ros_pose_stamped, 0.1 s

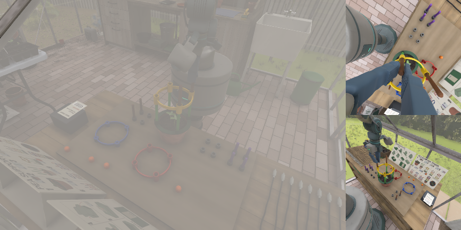R 344 188 1143, 0 0 -100, 89 46 0, 10. Base. Camera 885 570 1533, -57 -49 -66, -68 73 4
pose: {position: {x: 0.3440, y: 0.1876, z: 1.1429}, orientation: {x: -0.518, y: -0.856, z: 0.002, w: 0.000}}
gripper: {position: 0.0105}
base: {forward: 0.0000, left: 0.0000, turn_left: 0.000}

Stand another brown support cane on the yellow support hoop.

pose: {position: {x: 0.3438, y: 0.1877, z: 1.1388}, orientation: {x: -0.518, y: -0.856, z: 0.001, w: 0.000}}
gripper: {position: 0.0000}
base: {forward: 0.0001, left: 0.0003, turn_left: 0.000}
